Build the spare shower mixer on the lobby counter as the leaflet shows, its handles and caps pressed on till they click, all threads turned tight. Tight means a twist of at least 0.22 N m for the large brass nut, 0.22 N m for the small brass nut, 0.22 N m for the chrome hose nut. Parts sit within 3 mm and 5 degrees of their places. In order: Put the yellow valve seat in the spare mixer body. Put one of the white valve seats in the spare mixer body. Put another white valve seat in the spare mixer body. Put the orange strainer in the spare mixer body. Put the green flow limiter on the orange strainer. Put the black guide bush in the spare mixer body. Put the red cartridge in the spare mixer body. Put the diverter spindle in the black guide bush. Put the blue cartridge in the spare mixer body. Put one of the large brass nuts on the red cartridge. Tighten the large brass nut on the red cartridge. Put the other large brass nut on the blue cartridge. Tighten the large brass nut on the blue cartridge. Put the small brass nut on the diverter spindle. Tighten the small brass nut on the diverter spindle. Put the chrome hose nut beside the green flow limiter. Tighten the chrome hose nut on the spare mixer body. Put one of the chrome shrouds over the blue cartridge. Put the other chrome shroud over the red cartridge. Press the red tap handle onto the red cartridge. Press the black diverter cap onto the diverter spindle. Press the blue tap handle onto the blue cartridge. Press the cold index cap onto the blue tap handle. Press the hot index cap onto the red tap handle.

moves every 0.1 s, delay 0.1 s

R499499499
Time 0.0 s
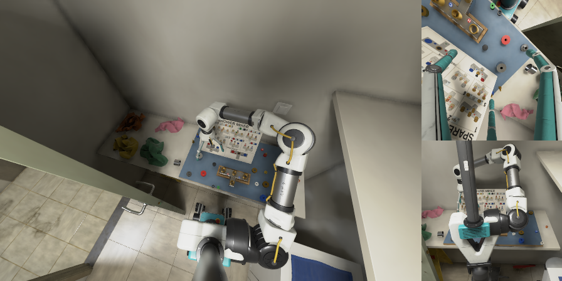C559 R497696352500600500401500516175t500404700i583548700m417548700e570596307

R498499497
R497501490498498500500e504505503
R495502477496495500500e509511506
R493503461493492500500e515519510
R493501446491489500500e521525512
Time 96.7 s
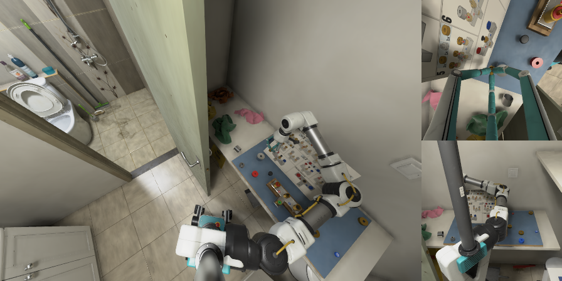C559 R604707349504600501409504458004t500492699i507504699m492505699e638652265

R518492407498490502500
R518492408498490502500
R518492408499490501500
R518493408499490501500
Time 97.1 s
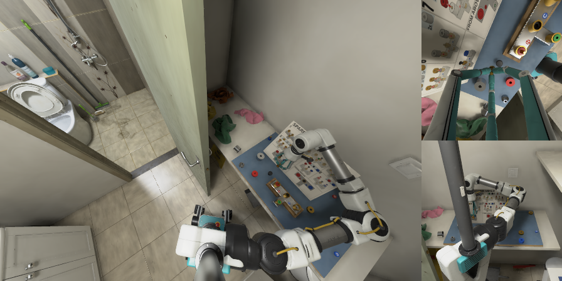C559 R610705321502600501414502449004t500492699i507504699m492504699e645653238

R518497411499490501500
R515508421498491501500e493502410
R512519436498492501500e488503424
R507526459499494501500e489504446
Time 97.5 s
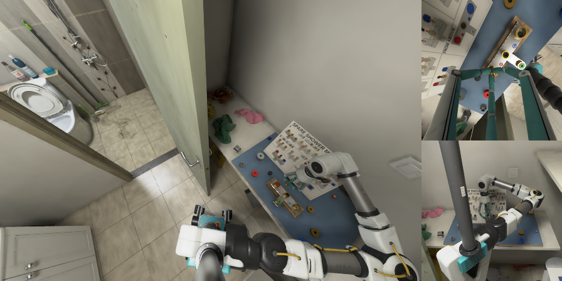C559 R615705295501600501420501440004t500492699i507504699m492504699e643653210

R503525478499496501500e492502468
R500517491e496501484
R499509497
hold
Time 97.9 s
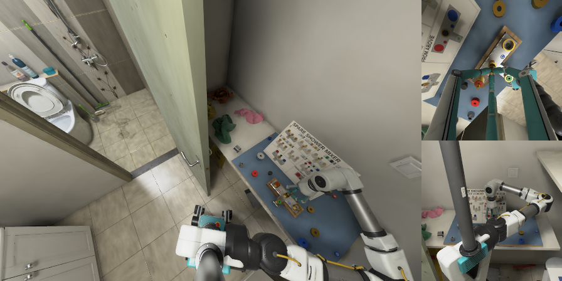C559 R617712287500600500423500436004t500492699i507504699m492504699e641653203

hold
hold
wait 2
R498503499
R498508499
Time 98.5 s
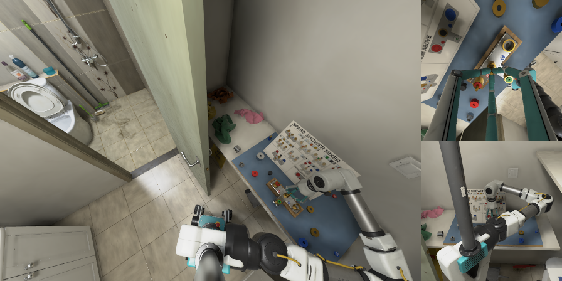C559 R617713287500600500423500436004t500492699i507504699m492504699e642653203

R498512499
R499512499
R499508499
hold
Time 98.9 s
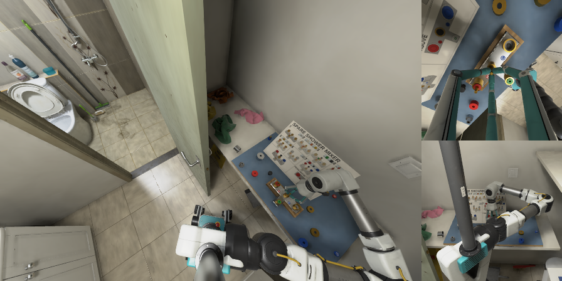C559 R617717287500600500423500436004t500492699i507504699m492504699e641653202

hold
hold
Rt500507497i491496496m510495496
Rt500502499i497498499m503498499
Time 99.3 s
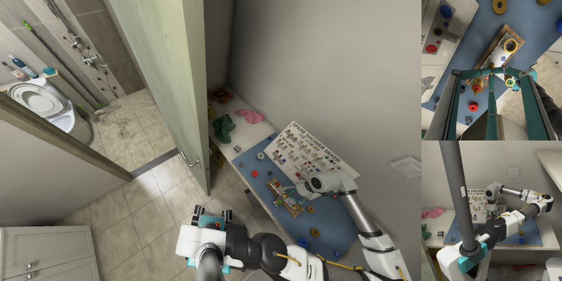C559 R617718287500600500423500436004t500492699i507504699m492504699e641653202

Rt500499500i501500500m499500500
Rt500498500i501500500m499500500
Rt500498500i501501500m499501500
R498498500t500498500i502501500m498501500
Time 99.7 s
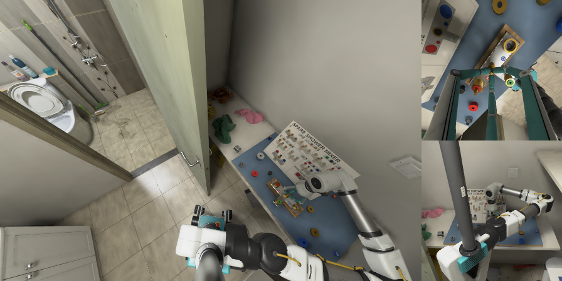C559 R617718287500600500423500436009t500489699i509505699m490506699e641653202

R498489500t500497500i503502500m497502500
R495479504500498500500i502501500m498501500
R485473521499494500500t500496500i504502500m497502500
R473474541498489499500
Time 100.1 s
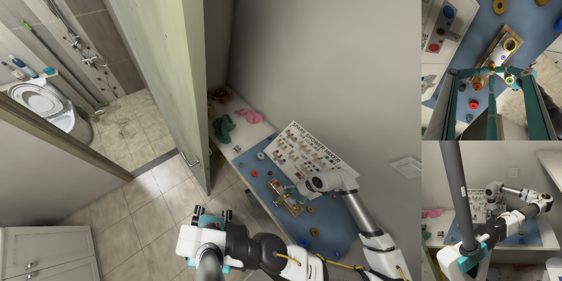C559 R615712290500600500425500434018t500485699i513507699m486508699e642653206

R461482561497486499500t500497500i503502500
R454491572497484499500
R450497576497483499500
R448500577497482499500e488500604
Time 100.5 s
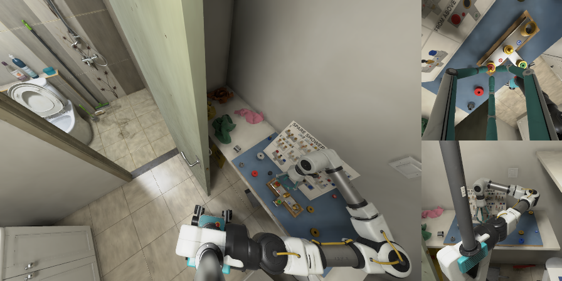C559 R604709308501600496435498424021t500483699i515509699m485508699e645653235

R448502578498482499500
R448502578498482498500
R448502578498482498500
R448502578498483498500
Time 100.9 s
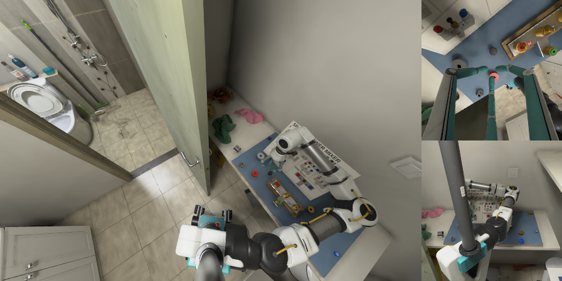C559 R587710336504600492454495412021t500483699i515509699m485508699e637653268

R448502578499483498500
R450502578499483498500
R460503580499482498500
R475503580499482498500
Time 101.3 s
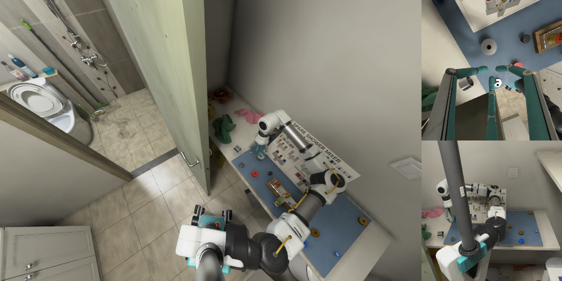C559 R574711358507599491469493405021t500483699i515509699m485508699e621652293

R507504573499482497500
R538504562500482497500
R565504550500482497500
R580504540500482497500
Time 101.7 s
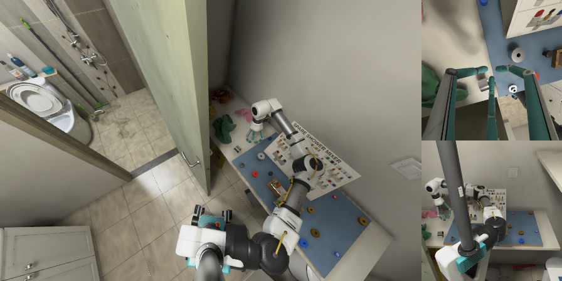C559 R584713381511599490490491401021t500483699i515509699m485508699e609650304

R586505535500483497500
R585507531500483497500
R577512527500484497500
R565518522500486497500
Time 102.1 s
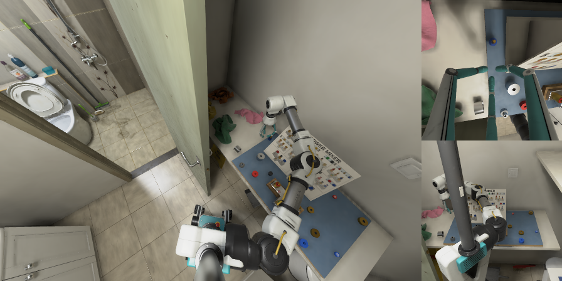C559 R609716391515599491508490401021t500483699i515509699m485508699e605649307

R545522515500489497500
R526522508
R511515502
R503508499
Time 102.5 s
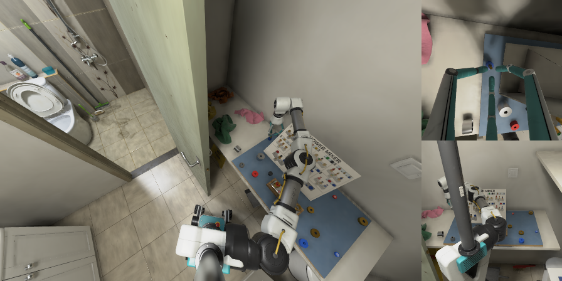C559 R618722394517598492515489402021t500483699i515509699m485508699e601652309

R501502498501499499500
hold
hold
hold
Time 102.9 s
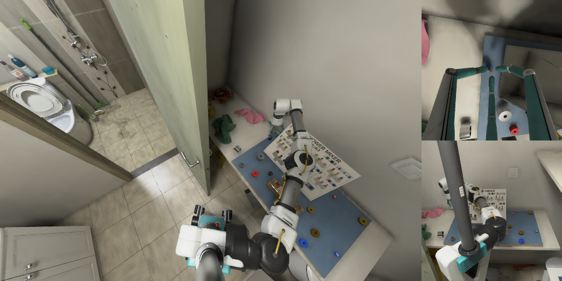C559 R619723394518598493516490402021t500483699i515509699m485508699e602652309

hold
hold
R498498498
R498497498
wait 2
R499498498
hold
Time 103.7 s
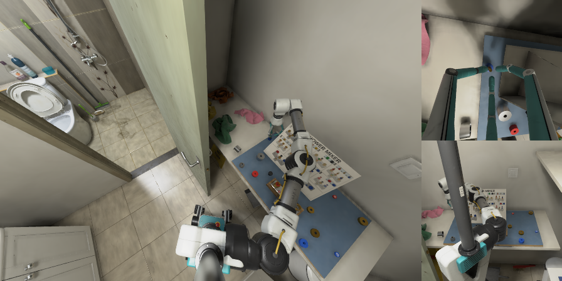C559 R619723394518598493516490402021t500483699i515509699m485508699e603652309

hold
R499504498
R499509498
R499516498
R499520498t500501500i498499500m501499500
R499519498t500503500i496498500m503498500
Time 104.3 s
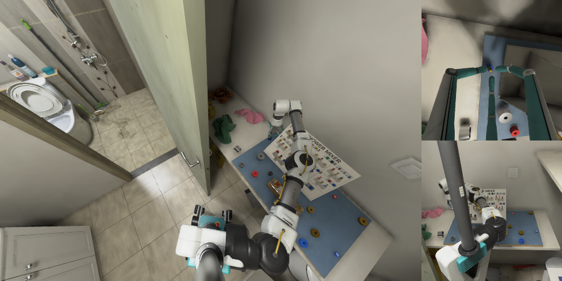C559 R619726394518598493516490402021t500483699i515509699m485508699e603654309

R499515499t500503501
R498508499t500503500i496498500m503498500
Rt500504500i496498500m503498500
R498501498t500505500m503498500
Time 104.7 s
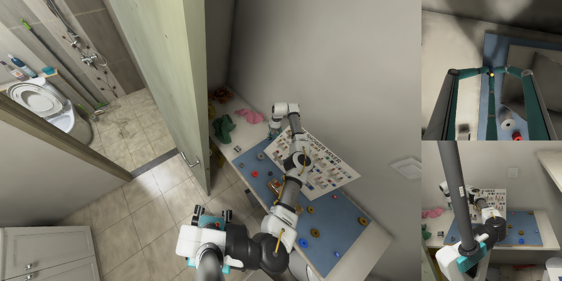C559 R619731394518598493516490402012t500487699i510506699m489506699e602656309

Rt500502499i497498499m503498499
Rt500505498i492495497m508496497
R499498498t500508497i488493495m511494496
R499492498t500508497m511494496
R499486498
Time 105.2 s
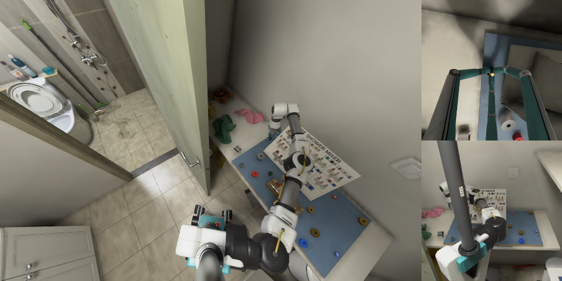C559 R619732394518598493516490402007t500489699i508505699m491505699e603656309

R499481499t500508497m511494495
R498481498i488493495
R498485499m512493495
Rt500508497
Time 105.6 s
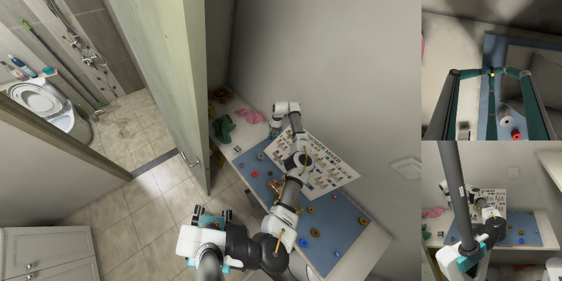C559 R619726394518598493516490402007t500490698i508505699m491505698e603654309

Ri487493494
Rt500509497
Rm513493495
Ri487493494m513492494
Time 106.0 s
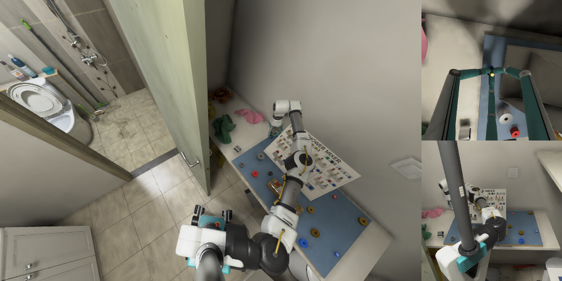C559 R619726394518598493516490402006t500490698i508505699m491505699e603653309

R498497498t500510497i486492494m514492494
R497489497500502500500
R493479496500503500500m515492494
R477469490500506500500t500511496
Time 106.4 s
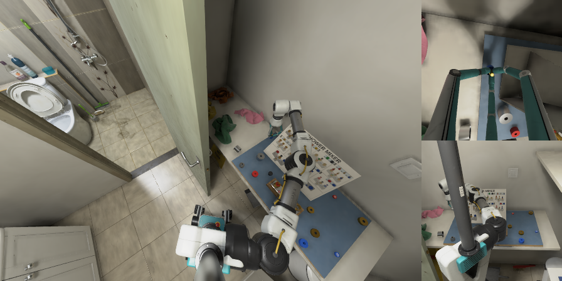C559 R619725394518598493515490402006t500490698i507504699m491505698e603652308

R458465483500509500500i485492494
R438469475500511500500
R426477470500512500500
R420483468500513500500
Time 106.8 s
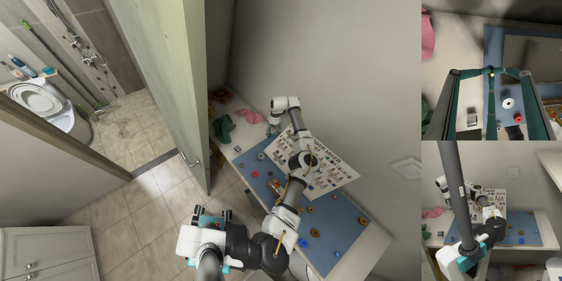C559 R606715389517598492506491401006t500490698i507505699m491505698e606649306

R418486466500514501500
R420487461500514501500e501496499
R427487454500514501500e504487496
R452488441499514501500e519481483
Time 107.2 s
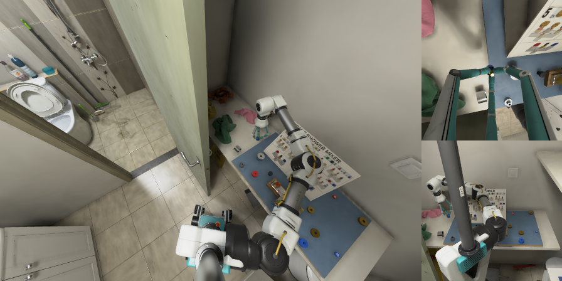C559 R578710377516598490490492401006t500490698i507505699m491505698e608647305

R479489429499514501500e535483468
R510491422499514501500
R530493420499514501500
R542494421499514501500
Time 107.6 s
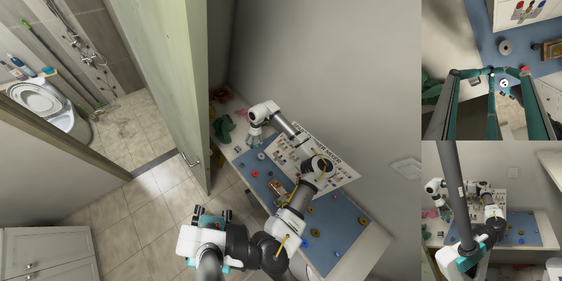C559 R575708358514598488477492403006t500490698i507505699m491505698e621643293

R547494423499514501500
R547493423499514501500
R547493423499514500500
R546493423499514500500
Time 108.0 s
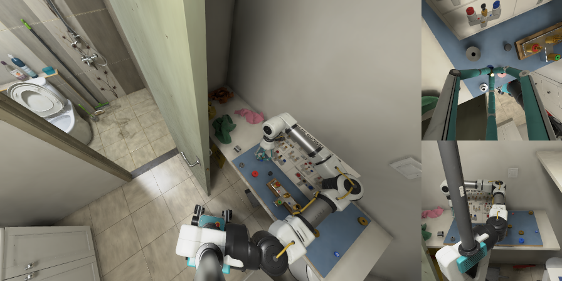C559 R588707334511598487463492408006t500490698i507505699m491505698e636645271

R546494424499514500500
R546494424499513500500
R546494424499513500500
R546494424499513500500
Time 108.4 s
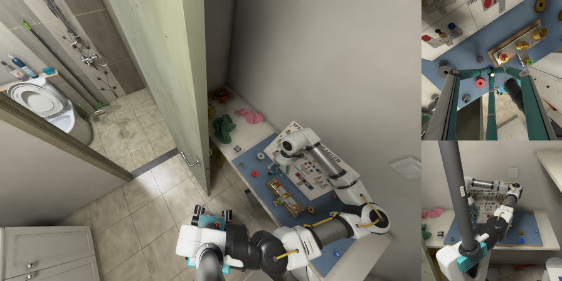C559 R602705310509599485450492414006t500490698i507505699m491505698e644649244

R546494424499514499500
R546496424500514499500
R544500426500513499500
R538511436500512500500
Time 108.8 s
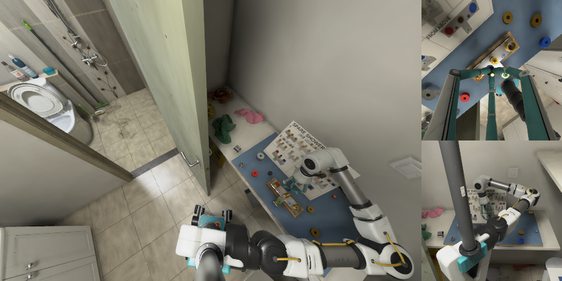C559 R617704287507599484437492422006t500490698i507505699m491505698e644654215

R529521449499510500500
R518526468499508500500e486499452
R509525483
R503516493
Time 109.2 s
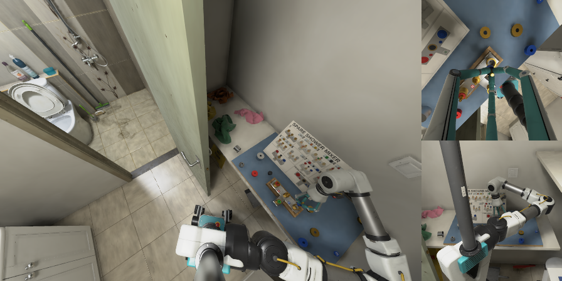C559 R626710272504599483429491430006t500490698i507505699m491505698e640655198

R500508498500501499500
hold
hold
hold
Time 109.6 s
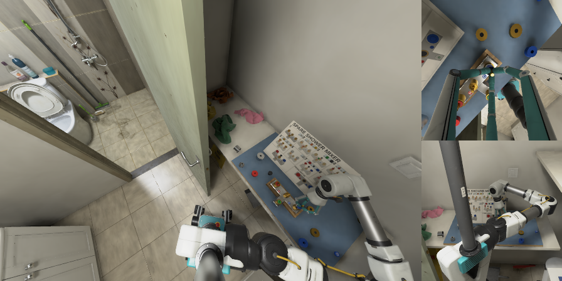C559 R627713270505598483428492431006t500490698i507505699m491505698e639654196

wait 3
R499499500t500509497i485492493m515491493
hold
hold
R498503500t500514495i480489491m520489491
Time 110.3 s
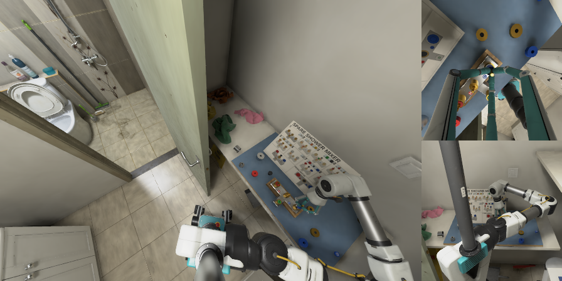C559 R627713271505598483428492431006t500490698i507505698m491504698e639654196

R498507500t500515494i479489490m522488490
R498512500
R499514499i479488489m522488489
R499513499
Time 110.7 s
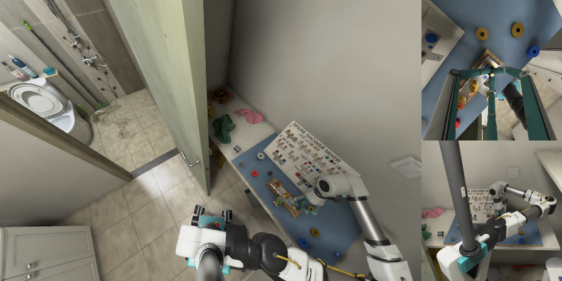C559 R627717271505598483428492431005t500491698i507505698m492505698e639654196

R499512499
hold
R499508499
hold
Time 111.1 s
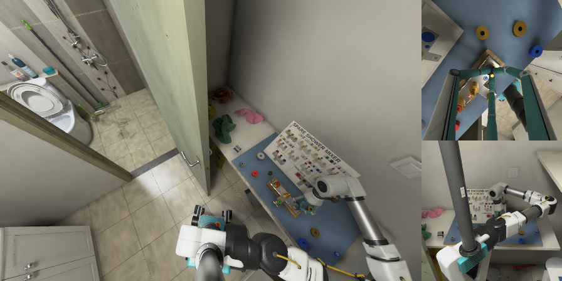C559 R627719271505598483428492431005t500491697i507504698m492505698e640654196

hold
hold
R500507498t500516494i476487489m524486488
R500509498m524485488
R500511498
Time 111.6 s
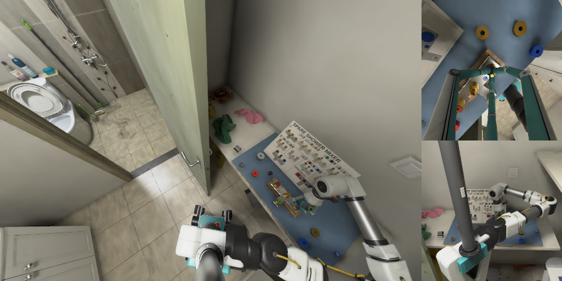C559 R627719271505598483428492431005t500491697i507504697m492505698e640654196

R500512498
R500512499
R499512499
R499511499
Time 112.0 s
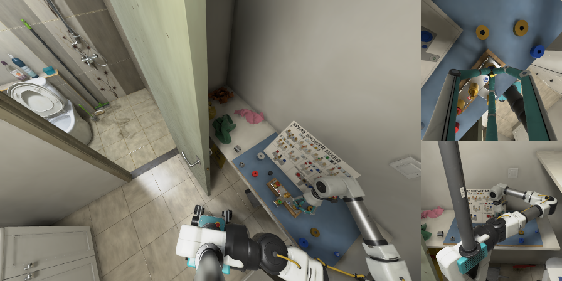C559 R628721271505598483428492431005t500491697i507505697m492505698e640654196

Rt500518494i476485489m524486489
R500506499
R500502498
R500500498
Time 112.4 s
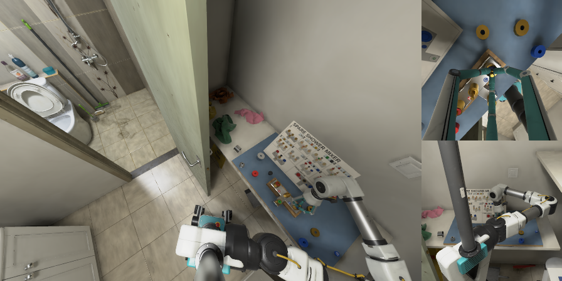C559 R628721271505599484428492431005t500491697i507506698m492505697e640654196

R499498498
R499498499
hold
R499499499
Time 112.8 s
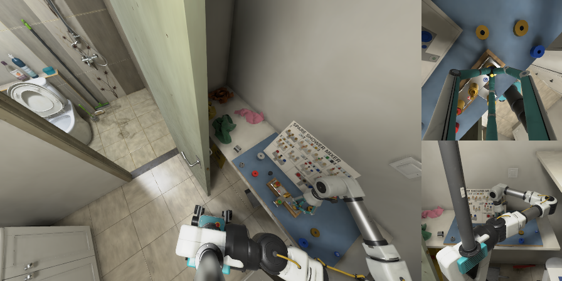C559 R627720271505598483428492431005t500491698i506505698m492505698e640653196

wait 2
Rt500509497i488492495m513493495
Rt500501500i500500501m501500500
Rt500499500i501500500m499500500
R499498499t500499500i501501500m499501500
R499489499t500498499i501501499m499501499
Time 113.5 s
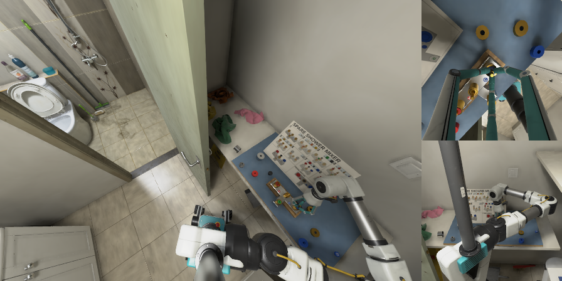C559 R627720271505598483428492431010t500489698i508506699m490506699e639653196

R501478498500498500500t500498500i502501500m499501500
R513464496501485501500
R528458493502470501500t500497500i505502500m497501500e492486480
R550466488503457502500t500490501i510505500m492504500e485474467
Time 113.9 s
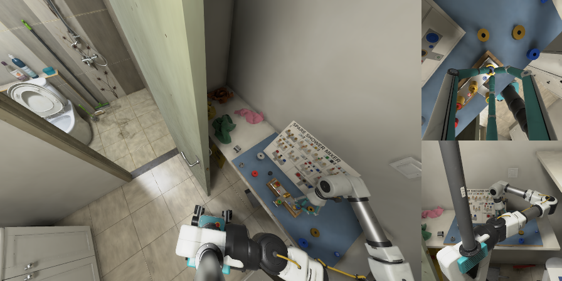C559 R630712270506599485437492423015t500486698i511508699m488508699e639652194

R568481484503450502500t500485502i514507501m487507501e481469462
R580495482503446502500t500484501i515508501m486508501
R586503481503444502500
R588507481503443502500i505502500
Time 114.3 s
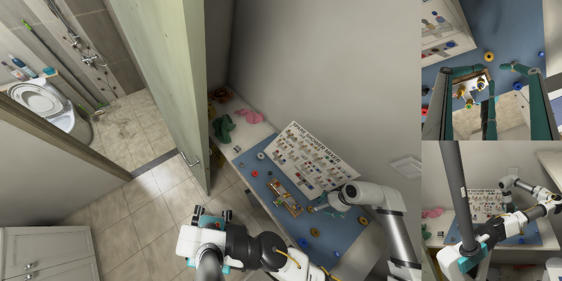C559 R653708266509599492487494401052t500467699i528517700m472516699e633645184

R588509480502443503500e495503490
R588509481502443503500e502507502
R588510481501443503500e508509513
R588510482500443503500e513509524
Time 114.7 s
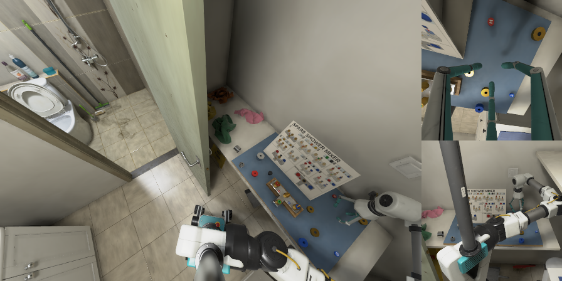C559 R681712261506600500547497412054t500467699i529517700m471517699e632646183

R587510482499442502500e519509537
R586512484499443502500e522512548
R583517485498444502500
R569526488498448502500
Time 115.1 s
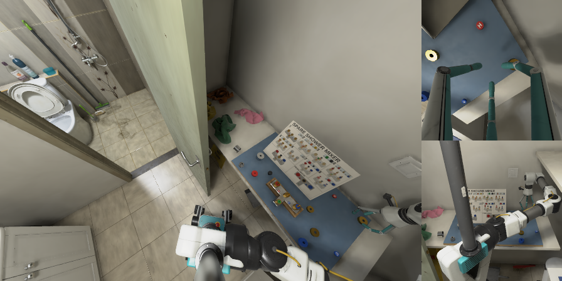C559 R708716255502600502589500454054t500467699i529517700m471517699e638649195

R552534491498455501500
R531534494498467500500
R515528497499479499500
R505517498499489499500
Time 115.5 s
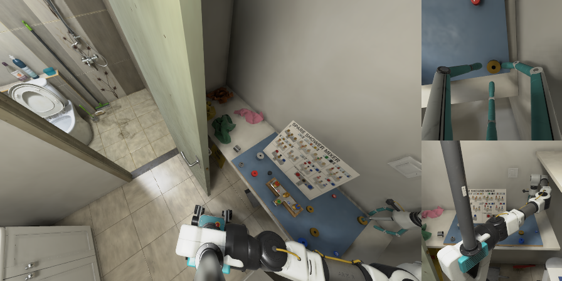C559 R722727252499600500600501495054t500467699i529517700m471517699e642652209

hold
R498502499500498499500
hold
hold
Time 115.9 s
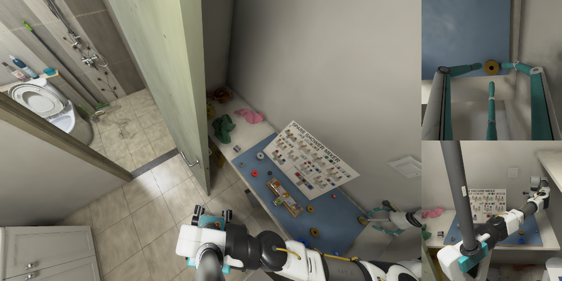C559 R722729252500600500600500498054t500467699i529517700m471517699e642652209

hold
R498498500
hold
R498503500
R497511501
R497519501t500504500i496498500m504498500
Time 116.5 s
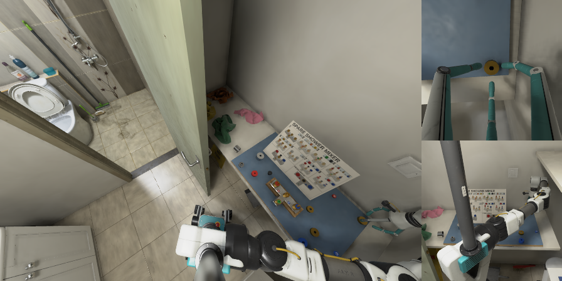C559 R722730253500600500600500498054t500467699i529517700m471517699e642652209

R498522501
R498518500t500504500i496498500m504497500
Rt500504500i496498500m504498500
Rt500507498i490494497m510494497
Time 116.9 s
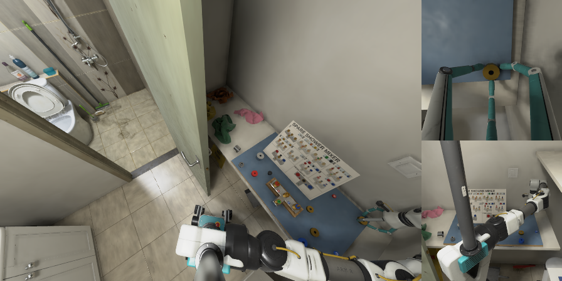C559 R722737253500600500600500498043t500472699i524514699m476514699e642653210

Rt500518495i477487492m523487492
Rt500528490i466480485m535479485
Rt500528491i466480485
R497495499t500525492i468481486m533480486
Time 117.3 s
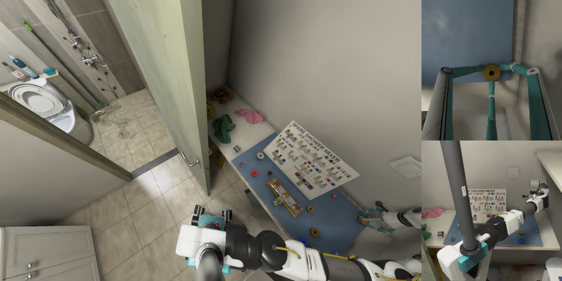C559 R722737253500600500600500498036t500476698i521513698m478513699e643653210

R497488499t500523493i469482487m531481487
R498483499t500522493i470482488m530482488
R498480499i471483488
R498484499t500521494
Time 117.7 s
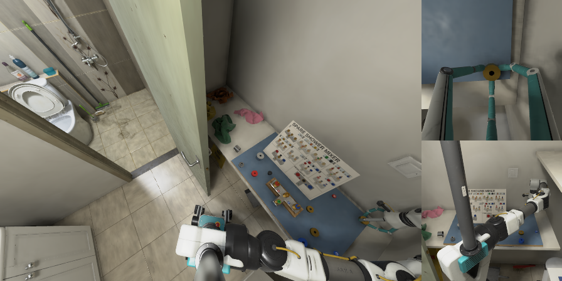C559 R723733253500600500600500498037t500475698i521513698m478513699e642653210

R497489499
hold
hold
Ri472483489m529483489
